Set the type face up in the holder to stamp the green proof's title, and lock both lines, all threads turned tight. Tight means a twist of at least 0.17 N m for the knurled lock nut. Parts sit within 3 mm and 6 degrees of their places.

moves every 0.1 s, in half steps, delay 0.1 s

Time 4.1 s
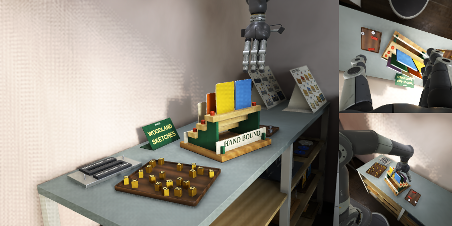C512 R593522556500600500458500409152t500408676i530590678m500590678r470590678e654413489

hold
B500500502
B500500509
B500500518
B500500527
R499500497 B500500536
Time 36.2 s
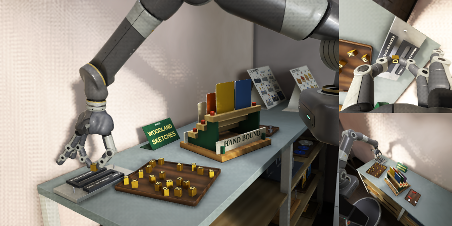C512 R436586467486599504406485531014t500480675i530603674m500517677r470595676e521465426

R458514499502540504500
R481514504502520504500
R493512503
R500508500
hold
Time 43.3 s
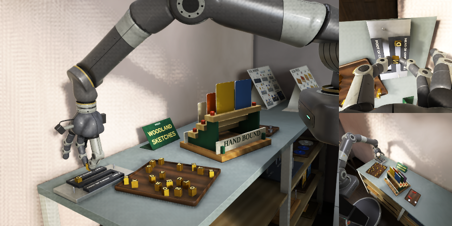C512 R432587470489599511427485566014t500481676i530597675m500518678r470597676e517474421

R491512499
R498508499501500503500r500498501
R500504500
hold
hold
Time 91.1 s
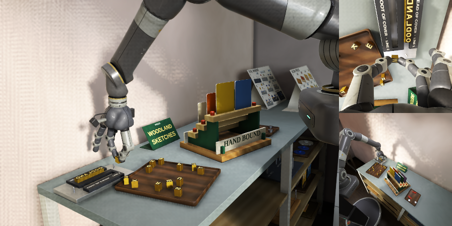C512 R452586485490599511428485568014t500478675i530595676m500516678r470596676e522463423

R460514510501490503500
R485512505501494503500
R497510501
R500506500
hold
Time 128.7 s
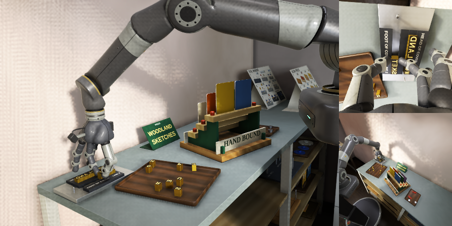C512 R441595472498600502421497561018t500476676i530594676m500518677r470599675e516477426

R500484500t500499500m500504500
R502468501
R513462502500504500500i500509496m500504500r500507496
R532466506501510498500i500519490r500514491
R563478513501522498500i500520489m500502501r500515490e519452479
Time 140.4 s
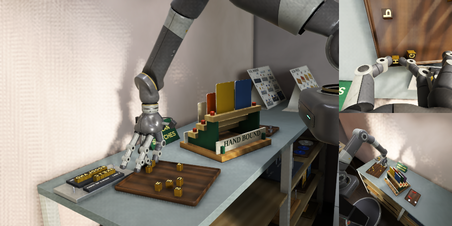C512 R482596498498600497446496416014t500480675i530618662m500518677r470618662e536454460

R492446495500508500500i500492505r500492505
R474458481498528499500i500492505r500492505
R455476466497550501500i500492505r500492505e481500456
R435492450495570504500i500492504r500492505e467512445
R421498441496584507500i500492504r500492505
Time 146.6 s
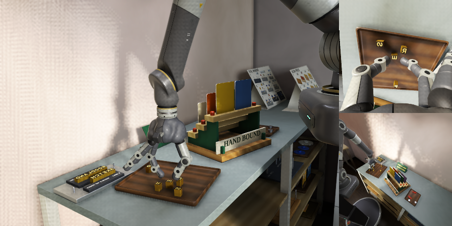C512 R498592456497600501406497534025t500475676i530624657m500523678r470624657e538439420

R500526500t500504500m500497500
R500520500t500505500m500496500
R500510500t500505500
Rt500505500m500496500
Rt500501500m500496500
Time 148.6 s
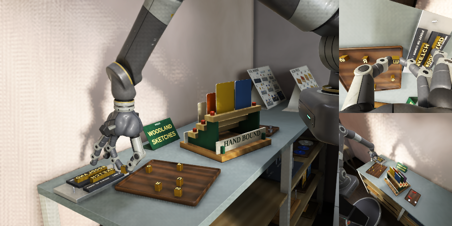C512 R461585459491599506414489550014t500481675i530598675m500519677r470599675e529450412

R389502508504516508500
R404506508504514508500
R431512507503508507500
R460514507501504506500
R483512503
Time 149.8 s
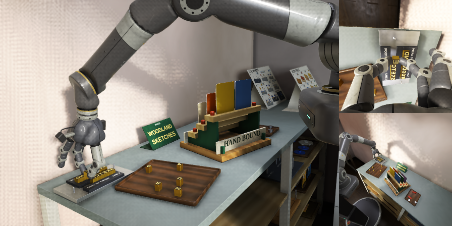C512 R434589461486599510422483560014t500481675i530595676m500519677r470595676e518472412

hold
hold
R503506499503500502500
R506512499507500504500
R506516499
R502516501
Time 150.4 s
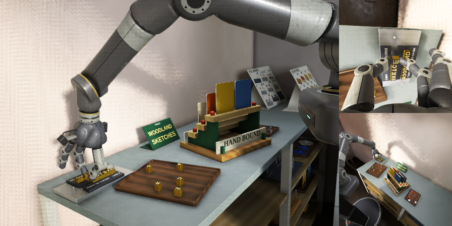C512 R435591461484598513423480560014t500481675i530595676m500519677r470595676e519472411

R501514503
R502510501
R504504498498500499500
R503502499497500498500
R499504502493500493500
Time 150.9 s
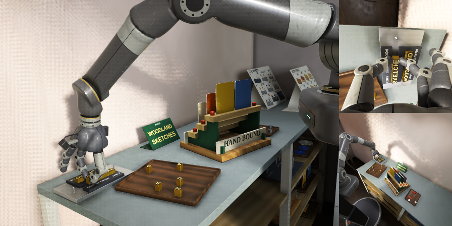C512 R436594462485598512422481560014t500481675i530595676m500519677r470595676e518473412

R497504505490500486500t500506498m500489496
R497504508490500486500t500502500m500496499
R498500506492500490500t500499500m500501500
R499500504496500495500t500498500m500502500
R501500503498500499500
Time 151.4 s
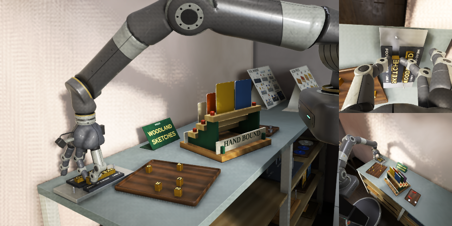C512 R435595463495600505421493561017t500480676i530595676m500520678r470595676e516479418

hold
hold
hold
hold
R500486500t500499500m500502500
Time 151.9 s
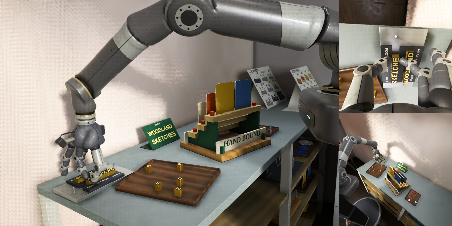C512 R435595463495600504421493561018t500479675i530595676m500520677r470595676e516479419

R501470498
R509462497500498500500t500497500i500513493r500514493
R524464492t500497500i500517491r500517491
R553478485498494499500i500521487m500501501r500521487e522446474
R582490477499490497500i500514490r500517487
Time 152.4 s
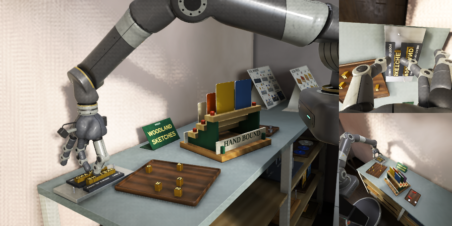C512 R439587462494600504420493560023t500476675i530609669m500522677r470608670e518472417

R605498471499488497500t500499501i500510492r500511491
R617498467499486497500i500508493r500508493
R623500466499486497500t500499500i500506495
R621500465499486497500
R621500465498486496500
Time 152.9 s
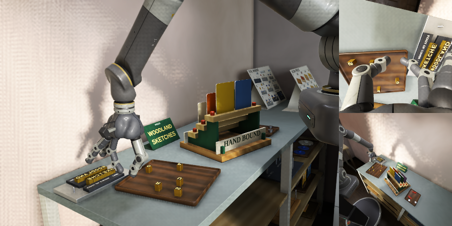C512 R470586453494600503413494550025t500475676i530624658m500523678r470623658e530450410

R621500465498486496500r500501499e548442496
R615504470499486497500
R602510472501488496500
R574516479499492494500
R544520488499496497500
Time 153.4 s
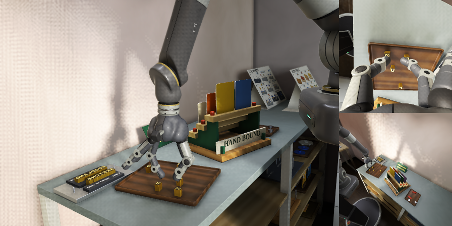C512 R500588444496600502408495538025t500475676i530625657m500523678r470624657e543435410

R519520496
R504514498498500499500
R500510500
hold
R500502500
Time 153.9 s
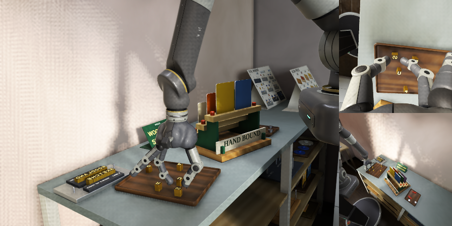C512 R504592443497600501407496537025t500475676i530625657m500523678r470624657e542435413

hold
hold
hold
R500506500
R502514501
R501522503
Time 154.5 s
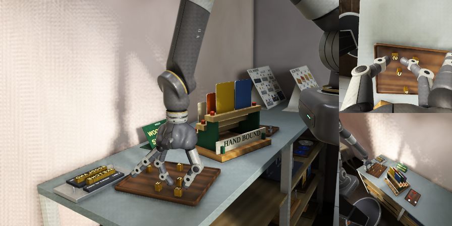C512 R504593443497600501407497537025t500475676i530625657m500523678r470624657e542435413

R499524502t500503500m500495500
R500518500t500504500
R500510500t500504500m500494500
Rt500504501m500494500
Rt500499500m500499499
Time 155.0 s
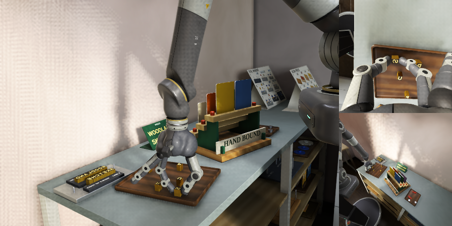C512 R504597443497600501407496537017t500478676i530625657m500519678r470624657e538439416

Rt500503499i500499501m500494498r500498502
Rt500507497i500495504m500489495r500495505
R500498500t500510496i500492507m500485494r500493506
R500484500i500493506r500492506
R500468500i500492506r500492506
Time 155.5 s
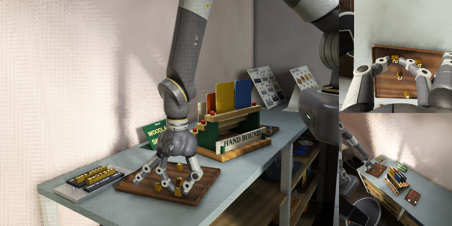C512 R504597443497600501407497537014t500479675i530619662m500517678r470619662e538439416

R494454501i500492506r500492506
R483448503i500493505r500492505
R453460510502504501500i500492505r500492505
R422480516502510504500r500492505e483522475
R396494523504512505500i500495503r500492505
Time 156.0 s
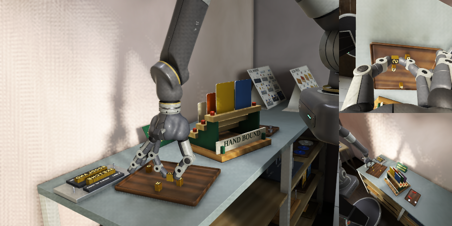C512 R497586445495600502408495539014t500479675i530608670m500517678r470607670e544434411

R380500526503514507500i500495503r500492505
R373500529503514507500
R372500531504514508500
R371500528504514508500
R373500526504516508500i500498501e451576499
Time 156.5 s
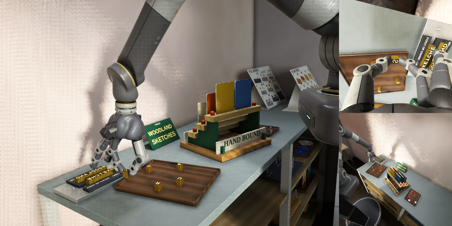C512 R463585452491599506415489551014t500479675i530602673m500517678r470598675e532448407

R377502527503514509500e455580504
R386506523503512509500
R416510519503510507500
R446514513501506506500
R476514508
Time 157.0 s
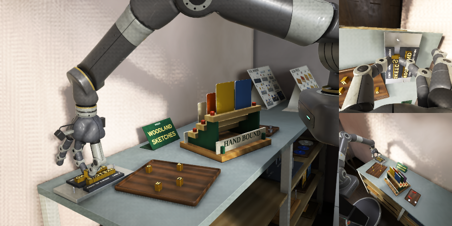C512 R433588458488599510422484560014t500479675i530601674m500517678r470598675e519472410

R492512504i500498501
R499508502501500503500
hold
R501500498
hold
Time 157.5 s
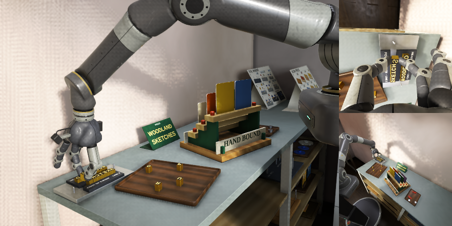C512 R432590459486598510422483561014t500479675i530599675m500517678r470598675e518474411

hold
hold
R500506500502500501500
R502512501502500504500
R503516499
R502514501
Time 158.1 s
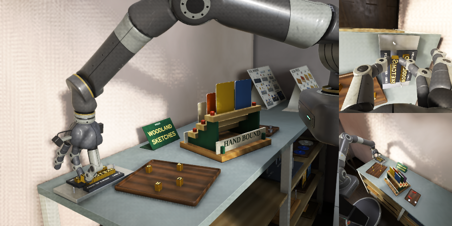C512 R433592459484598511423481560014t500479675i530599675m500517678r470598675e518474410

R501512503
R502510501
R503506499498500499500
R503504499498500496500
R499504504494500491500
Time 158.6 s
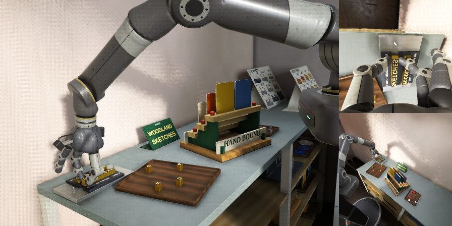C512 R433594459485598511423482561014t500479675i530599675m500517678r470598675e518475411

R498504506492500487500t500506498m500489496
R497502508489500488500t500502500m500496499
R498500506490500489500t500499500m500501500
Rt500498500m500502500
hold
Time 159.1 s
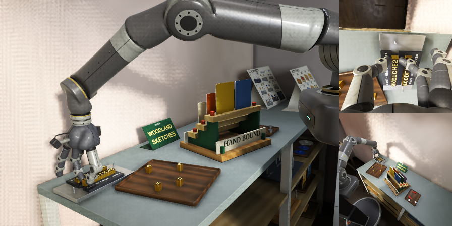C512 R433595460495600503421494561017t500477675i530599675m500518678r470598675e515482418

R500500500
hold
Rm500501500
Rt500501500
R500492500
R500480500m500502500
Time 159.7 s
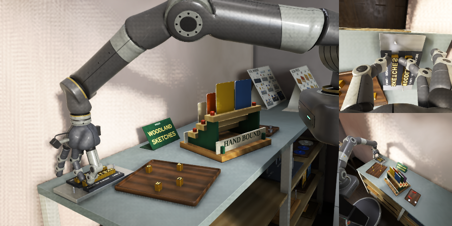C512 R433594460495600503421494561018t500477675i530599675m500518678r470598675e515482418

R502470504500502500500i500506497m500503500r500506497
R507466512498506499500t500499500i500515491m500502500r500514491
R516466534498514499500t500503501i500525482m500496501r500525482
R529468562500524500500m500496501r500521484
R542466582500532500500t500504500i500512490m500495500
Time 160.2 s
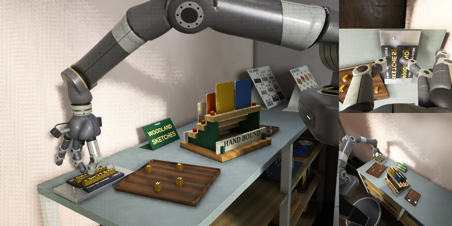C512 R434587464496600503425495566019t500478675i530613667m500521678r470611668e516477419

R552462596498538499500t500501500m500498499e507476529
R555462606498544499500t500504499i500499501m500494498r500500501
R558464605499544497500t500503500i500501500m500498500r500501499
R562464606499542497500t500503499i500499501m500496499r500499501
R561464604498542499500t500501501i500501499m500501501r500501499
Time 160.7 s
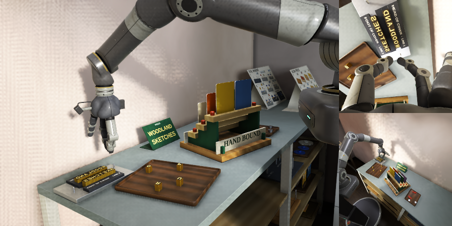C512 R448577490498600504454496589008t500482675i530624658m500514677r470624658e519470428

R563468604500544500500
R566472603500542500500
R567472602498542499500e510502547
R570472601498542499500
R572476598500542500500
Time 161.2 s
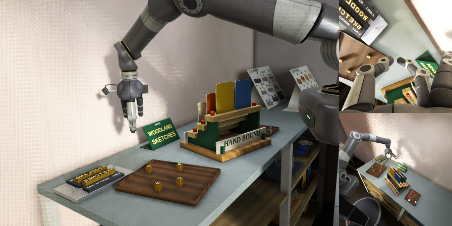C512 R466568519499600503494497600008t500483676i530623659m500514678r470624657e522467441

R576478600500542500500
R578480599498542499500t500500499
R578484597498544499500
R580486596500544500500
R583488593500542500500
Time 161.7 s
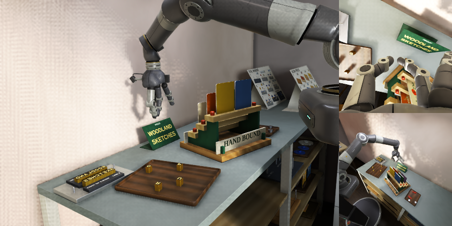C512 R487562546501600502535498594008t500483676i530623659m500514678r470625657e527468458

R585490592500542500500e528522564
R587492590500542500500e531524566
R588494589499542502500e538524566
R590496588501542503500
R595502584502542501500
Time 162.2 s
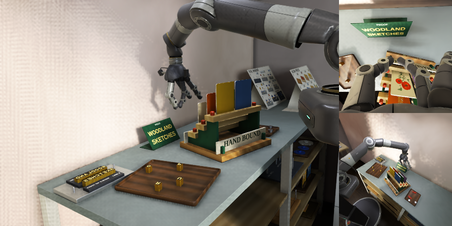C512 R514560574501600500573499569008t500483675i530623659m500514678r470625657e539476481

R597508578500542500500
R600516573499544502500
R605524566501544503500
R607530559502542501500
R608534550502542501500
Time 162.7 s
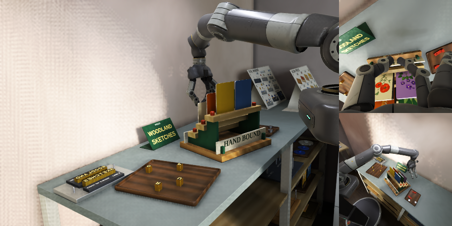C512 R539563593500600500593500537008t500483675i530623659m500514678r470625657e551483496

R610540544502542501500
R611546539502542501500
R609552534500542500500e550540533
R608554528500542500500e550544530
R606558522502542501500
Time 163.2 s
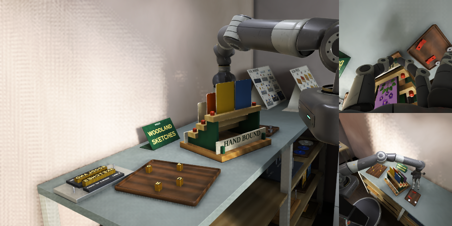C512 R573576606499600500600501492008t500483675i530623659m500514678r470625657e569494509

R599558517502538501500
R579554511502530501500
R551546507502520501500
R524534504502510501500
R509520501501504498500
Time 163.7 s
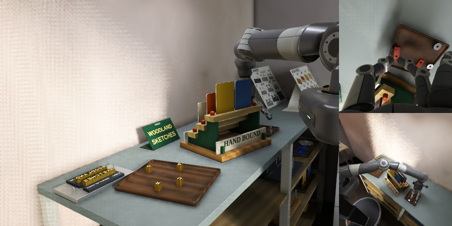C512 R593590609498600500594502465008t500483675i530623659m500514678r470625657e579501513

R503512499
R500506500
R498502499
hold
hold
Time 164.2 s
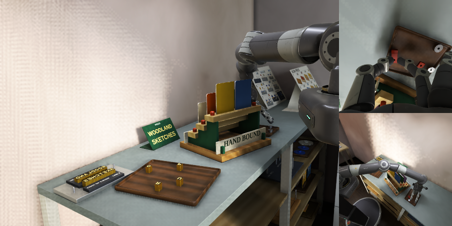C512 R594594609499600501593502464008t500483675i530623659m500514678r470625657e579503514

hold
R500504500
R500510500500498500500
R498516499
R498518499t500503500m500496500
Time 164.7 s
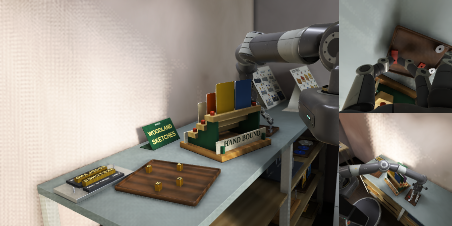C512 R594596609499600501593502465008t500483675i530623659m500514678r470625657e580504514

R500514500t500504500m500495500
R500508500m500495500
Rt500504501m500495500
Rt500504500
Rt500505500
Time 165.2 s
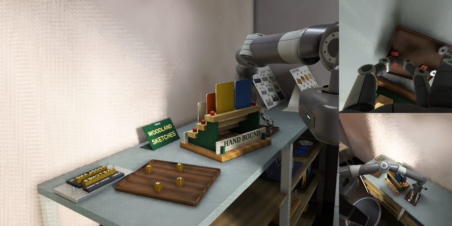C512 R594597609499600501593502464000t500487676i530623659m500510679r470625657e580506514

R500504500t500503499i500501499m500493497r500499501
R498502499t500506497i500498502m500487494r500494505
R498488499t500509496i500494505m500482492r500493506
R498470499i500491507r500492506
R498452499500498500500i500491507r500492506
R494442498500494500500i500494504r500492506
